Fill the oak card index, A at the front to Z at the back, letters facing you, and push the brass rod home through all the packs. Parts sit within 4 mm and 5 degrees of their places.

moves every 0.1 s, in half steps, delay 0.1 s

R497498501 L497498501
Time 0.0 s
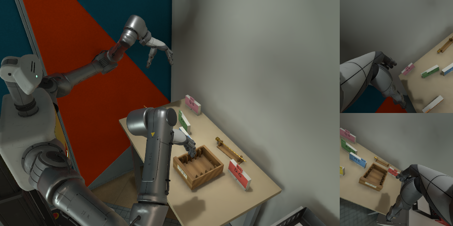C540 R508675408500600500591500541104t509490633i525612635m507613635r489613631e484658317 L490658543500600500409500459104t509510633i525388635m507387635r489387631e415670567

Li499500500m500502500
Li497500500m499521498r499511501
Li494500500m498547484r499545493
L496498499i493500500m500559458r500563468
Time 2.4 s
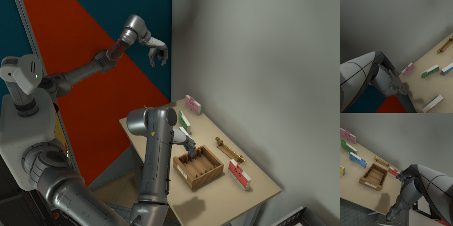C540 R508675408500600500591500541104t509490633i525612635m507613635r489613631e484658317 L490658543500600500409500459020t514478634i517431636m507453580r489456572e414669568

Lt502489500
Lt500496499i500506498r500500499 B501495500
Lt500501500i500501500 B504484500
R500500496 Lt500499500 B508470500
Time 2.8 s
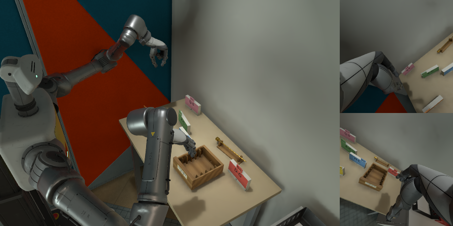C540 R509674407500600500591500541104t509490633i525612635m507613635r489613631e485658317 L490658543500600500409500459008t515468634i517436635m507453580r489456571e414669568

Lt501497501 B511458500
Lt501495500 B513448500
Lt501498500i500499500 B514442500
Lt500498500 B515439500
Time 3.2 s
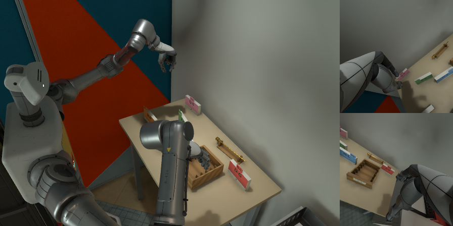C540 R521675391500600500591500541104t509490633i525612635m507613635r489613631e495658303 L503658527500600500409500459006t516466634i517434636m507453580r489456571e425669554

B515441500
B513447500
B511457500
B508469500
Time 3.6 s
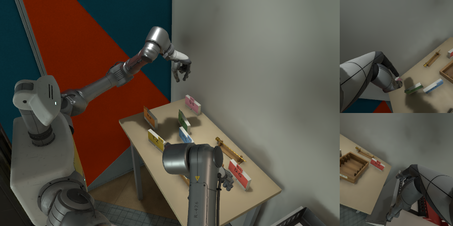C540 R537675372500600500591500541104t509490633i525612635m507613635r489613631e510658284 L518658507499600500409500459005t516465634i517434636m507453580r489456571e440669535

B504483500
hold
hold
hold
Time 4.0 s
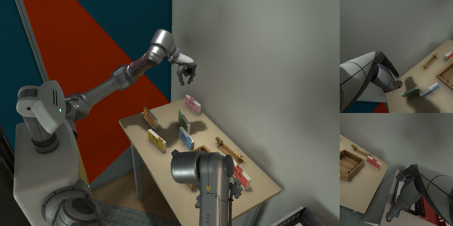C540 R540675367500600500591500541104t509490633i525612635m507613635r489613631e516658277 L521658502500600500409500459005t516465634i517434636m507453580r489456571e445669528

hold
hold
hold
hold
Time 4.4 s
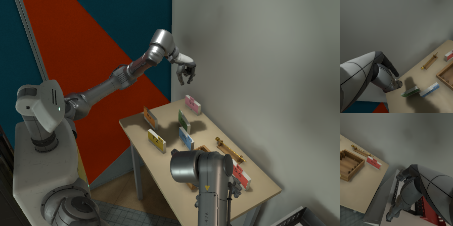C540 R540675367500600500591500541104t509490633i525612635m507613635r489613631e516658277 L521658502500600500409500459005t516465634i517434636m507453580r489456571e445669528

hold
hold
hold
hold
L501492503503500497500
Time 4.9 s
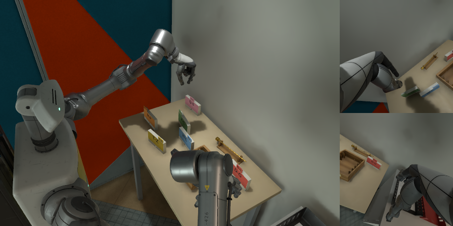C540 R540675367500600500591500541104t509490633i525612635m507613635r489613631e516658277 L521658502500600500409500459005t516465634i517434636m507453580r489456571e445669528

L508478512508502490500
L519456522515504482500
L529432537525506473500
L534404550540506464500
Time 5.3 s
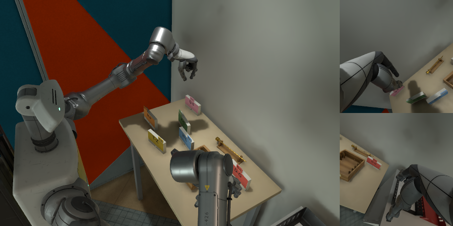C540 R540675367500600500591500541104t509490633i525612635m507613635r489613631e516658277 L525651506509599508408511462005t516465634i517434636m507453580r489456571e445666528

L535374559555508457500
L529344565569506454500
L514320563585504453500
L501310552600498457500
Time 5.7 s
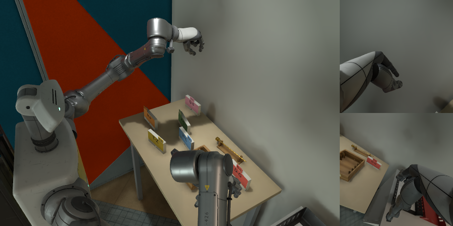C540 R540675367500600500591500541104t509490633i525612635m507613635r489613631e516658277 L533622520537581546416550479005t516465634i517434636m507453580r489456571e442656529

L493318529613492464500e472444506
L491338501620488473500e467446507
L489362472624486484500e460448508
L492392450628484492500e457448507
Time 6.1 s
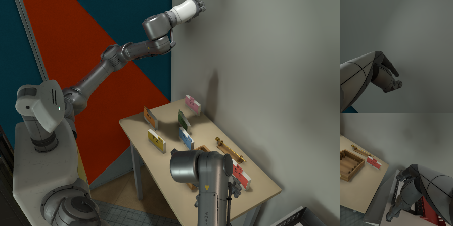C540 R540675367500600500591500541104t509490633i525612635m507613635r489613631e516658277 L533584526544514589429565525005t516465634i517434636m507453580r489456571e436644531

L496426434626484502500e452452507
L501462430620482510500e450458506
L506496436614482516500e451462505
L512524447604482519500e453470505
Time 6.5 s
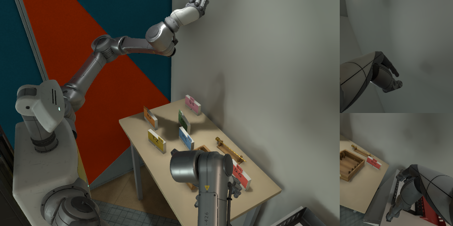C540 R540675367500600500591500541104t509490633i525612635m507613635r489613631e516658277 L533567512534439572422524557005t516465634i517434636m507453580r489456571e427633532

L514542463592482523500e460476504
L516550476577482523500e467480502
L511550487559486519500e474486501
L508542495544490515500e480490501
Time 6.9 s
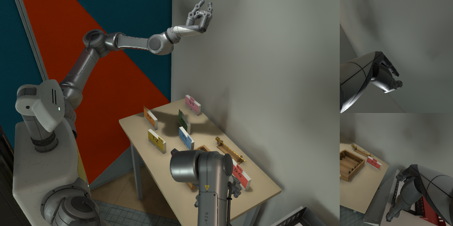C540 R540675367500600500591500541104t509490633i525612635m507613635r489613631e516658277 L536575503539413529414477546005t516465634i517434636m507453580r489456571e418627532

L504526500526494510500
L500510500
L498502499503500503500
hold
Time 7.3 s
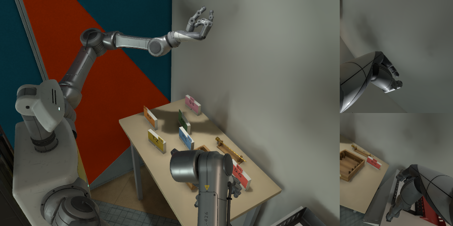C540 R540675367500600500591500541104t509490633i525612635m507613635r489613631e516658277 L538580502543411517414466538005t516465634i517434636m507453580r489456571e415625533

L496496499500500500500
hold
L497500497502500501500
L500506494510498502500
L504514489520494504500
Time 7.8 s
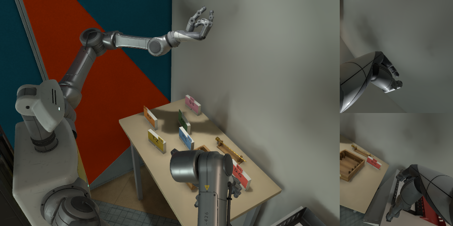C540 R540675367500600500591500541104t509490633i525612635m507613635r489613631e516658277 L538580502544411516415465538005t516465634i517434636m507453580r489456571e414625533

L508524484533490509500e506510502
L512534479547488512500e504518506
L514548475561488515500e504520506
L516562474571486517500e504518506
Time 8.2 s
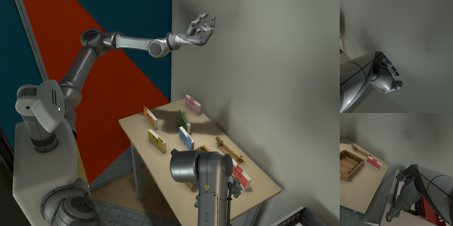C540 R540675367500600500591500541104t509490633i525612635m507613635r489613631e516658277 L540585498548412498415453523005t516465634i517434636m507453580r489456571e415627533

L516576474582486517500e503524508
L516590474592488518500e505528508
L515606478602490520500
L510620485610494521500e503530510
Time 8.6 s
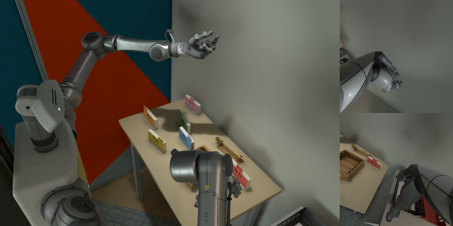C540 R540675367500600500591500541104t509490633i525612635m507613635r489613631e516658277 L545602491560433457421441483005t516465634i517434636m507453580r489456571e414631535

L505634498614500523500e505538510
L498644512615504523500e503536510
L489650524615512525500e501534509
L479650539613516529500e499530508
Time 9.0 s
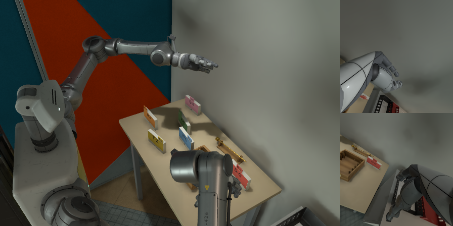C540 R540675367500600500591500541104t509490633i525612635m507613635r489613631e516658277 L547633489567494426430463440005t516465634i517434636m507453580r489456571e414637536

L468648554609520534500e502532507
L459636566602524535500e500528506
L452626574593526538500e498526506
L446610573582528538500e500524504
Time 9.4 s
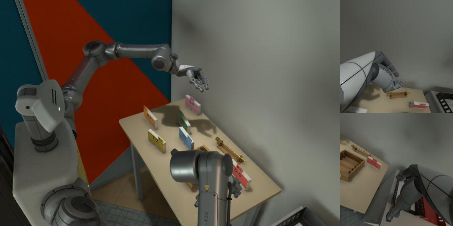C540 R540675367500600500591500541104t509490633i525612635m507613635r489613631e516658277 L540667501550563441425498434005t516465634i517434636m507453580r489456571e412643538

L443594575573526539500e503522503
L445576571563524537500e501518503
L448560561551522535500e501518503
L454544551540520530500e504514501
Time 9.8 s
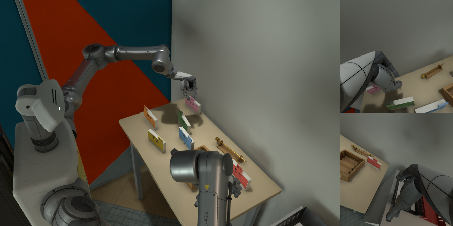C540 R540675367500600500591500541104t509490633i525612635m507613635r489613631e516658277 L528690518520595478413507452005t516465634i517434636m507453580r489456571e411647539

L464530538529516524500e504512501
L475518525519510516500
L487508512510504508500
hold
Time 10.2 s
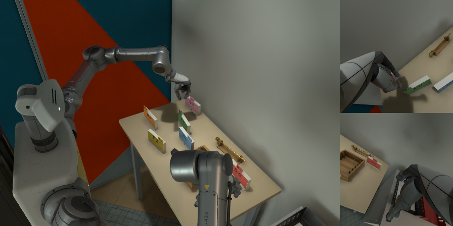C540 R540675367500600500591500541104t509490633i525612635m507613635r489613631e516658277 L519698528501600499407500463005t516465634i517434636m507453580r489456571e410650540

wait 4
L499498497
hold
hold
hold
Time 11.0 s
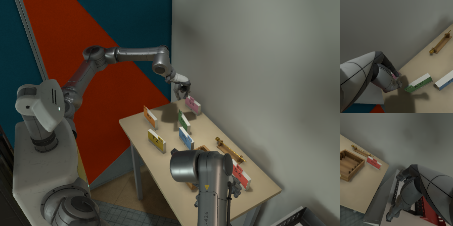C540 R540675367500600500591500541104t509490633i525612635m507613635r489613631e516658277 L519698528500600500407500464005t516465634i517434636m507453580r489456571e411649540

L498518499
L498540499
L498562499
L498570499
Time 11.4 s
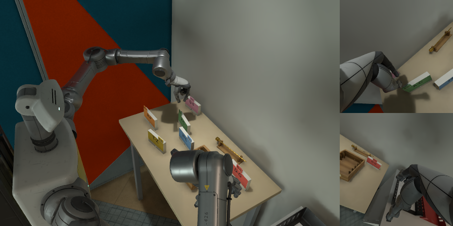C540 R540675367500600500591500541104t509490633i525612635m507613635r489613631e516658277 L519704528500600500407500464005t516465634i517434636m507453580r489456571e411651540

L496572499
L496568499
L496554499501502498500
L498540499
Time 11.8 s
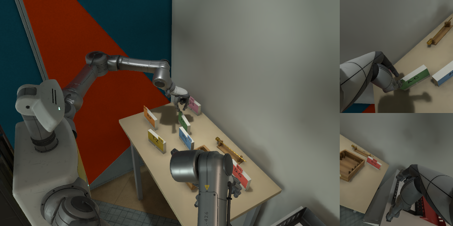C540 R540675367500600500591500541104t509490633i525612635m507613635r489613631e516658277 L519719528500600500407500464005t516465634i517434636m507453580r489456571e411657540

L498520499
L498506499
hold
Lt500498500i500503500
Lt501495500i500506500
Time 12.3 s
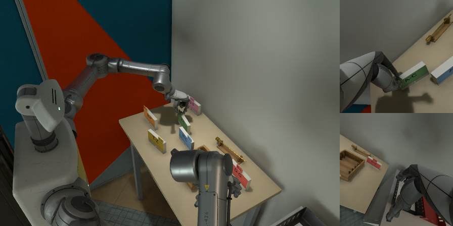C540 R540675367500600500591500541104t509490633i525612635m507613635r489613631e516658277 L519723528500600500407500465005t516465634i517434636m507453580r489456571e411660541

Lt501495500
Lt501495500i501506500
Lt501495500i501506500
Lt501496500i501506499
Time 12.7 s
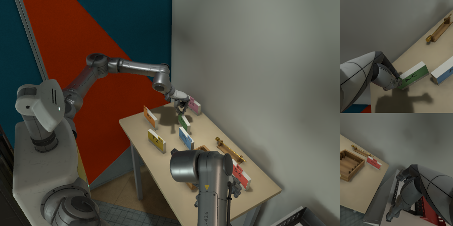C540 R540675367500600500591500541104t509490633i525612635m507613635r489613631e516658277 L519723528500600500407500465000t517460634i517439636m507453580r489456571e411660541

Lt500499499i500504499
Lt501487495i502514494m500500498r500500499
Lt503475489i505525488m500500496r500500497
Lt504466483i507532482
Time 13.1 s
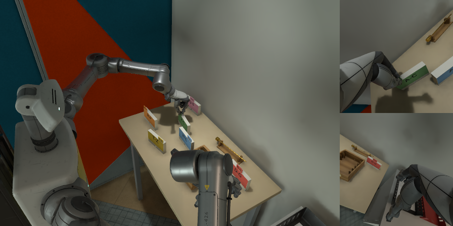C540 R540675367500600500591500541104t509490633i525612635m507613635r489613631e516658277 L519723528500600500407500464000t517458634i518443636m507453580r489456571e411660541

Lt504467484m500500497r500500497
L498494499t504468484m500500497r500500497
L498480499t504468484m500500497r500500497
L499460497500498500500t504468484m500500497r500499497
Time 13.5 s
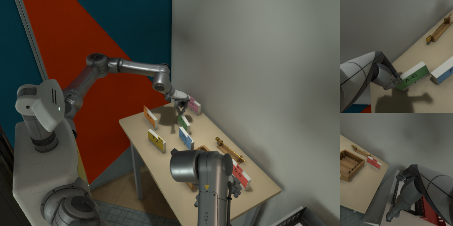C540 R540675367500600500591500541104t509490633i525612635m507613635r489613631e516658277 L519723528500600500407500464000t517457634i518444635m507452575r489456567e411659541

L498432495501496498500t504469484m500500497r500499497
L497412490503496499500t504469484m500500497r500499497
L497400480503494497500t504469484m500500497r500499497
L497402463503492497500t504469485m500500497
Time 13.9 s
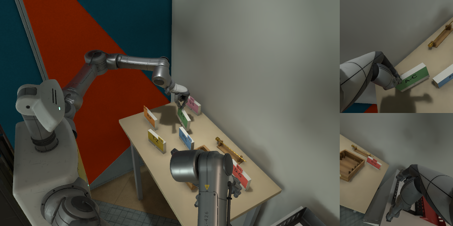C540 R540675367500600500591500541104t509490633i525612635m507613635r489613631e516658277 L519710528501600501407501462000t517456634i518444635m507452572r489455563e410654540

L497416441503492497500t504469485m500499497r500499498
L499434420503494497500t504469485r500499499
L498458405503494499500t504469484
L497478398503494499500t504469484
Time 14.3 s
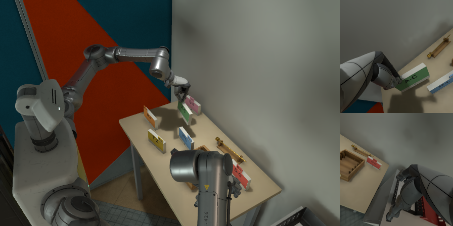C540 R540675367500600500591500541104t509490633i525612635m507613635r489613631e516658277 L519693517504600504410505458000t517456634i518444635m507451568r489454560e413647539

L496492393501494498500t503469484
L497500392501496498500t503469485
L496502393503496499500t503469485
L496502393503496499500t503469485e579490466
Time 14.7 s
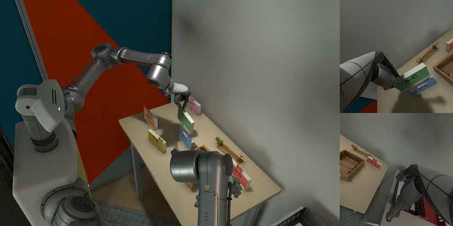C540 R540675367500600500591500541104t509490633i525612635m507613635r489613631e516658277 L518691495505600505412507454000t517456634i518444635m507451568r489454560e425645535

L496502393501496498500t503469484e582486459
L496500393501494498500t503469484e586492454
L496500393503494499500t503469484
L498502394503496499500t503469485
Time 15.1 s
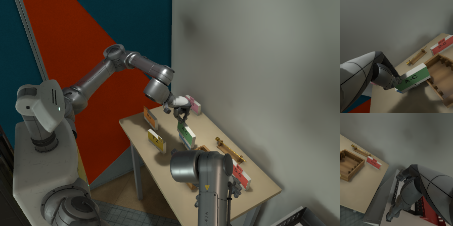C540 R540675367500600500591500541104t509490633i525612635m507613635r489613631e516658277 L518692472506600507413509451000t517456634i518444635m507451568r489454560e442642527

L497502396501496498500t503469485
L495502402501496498500t503469485e578482427
L494502421t503469484e558468434
L496500443501498498500t503469484e537462448
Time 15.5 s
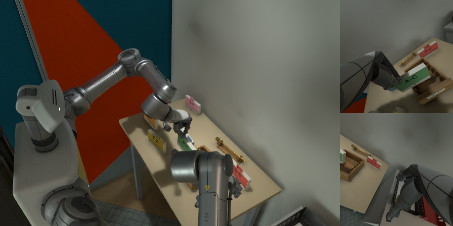C540 R540675367500600500591500541104t509490633i525612635m507613635r489613631e516658277 L518693451507599509415511448000t517456634i518444635m507451568r489454560e460640513

L496498473t503469484e518476470
Lt503469485
Lt503469485
Lt503469485
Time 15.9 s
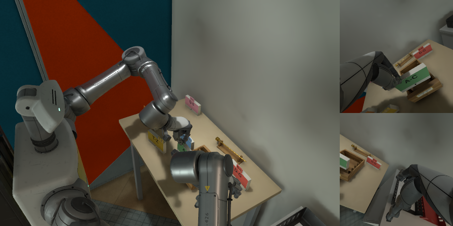C540 R540675367500600500591500541104t509490633i525612635m507613635r489613631e516658277 L518693443508599510416512447000t517456634i518444635m507451568r489454560e465634506

Lt503469484
Lt503469484
Lt503469484
Lt503469485
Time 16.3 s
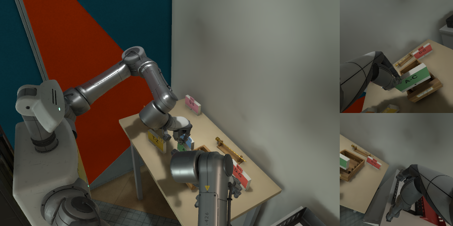C540 R540675367500600500591500541104t509490633i525612635m507613635r489613631e516658277 L518693443508599510416512447000t517456634i518444635m507451568r489454560e465634506

Lt503469485
Lt503469485
Lt503469484
Lt503469484
L499500504t503469484
L500506504502498501500t503469484
L501512503502496501500t503469485
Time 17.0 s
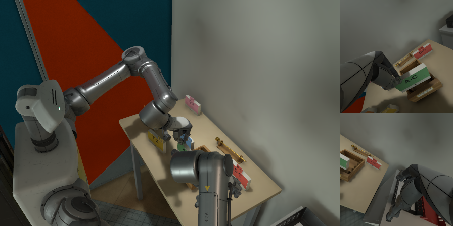C540 R540675367500600500591500541104t509490633i525612635m507613635r489613631e516658277 L518693443508599509416512447000t517456634i518444635m507451568r489454560e465635506

L500518500t503469485
L497528501t503469485
L497538501t503469484
L499542497t503469484
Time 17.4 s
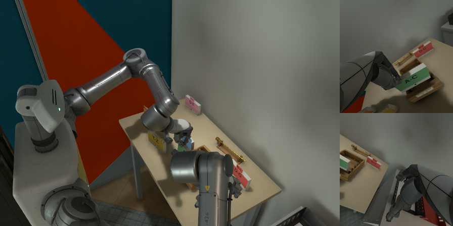C540 R540675367500600500591500541104t509490633i525612635m507613635r489613631e516658277 L519697443507599511417512446000t517456634i518444635m507451568r489454560e466637506

L502536494t503469484
L503530493t503469484
L503526493498500499500t503469485
L498528499495500496500t503469485
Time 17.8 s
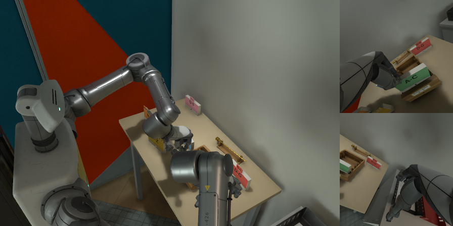C540 R540675367500600500591500541104t509490633i525612635m507613635r489613631e516658277 L519706442507599511417511446000t517456634i518444635m507451568r489454560e469642504

L491532512490500492500t503469484
L488536515487500490500t503469484
L489536513488500493500t503469484
L493532508491500495500t503469484
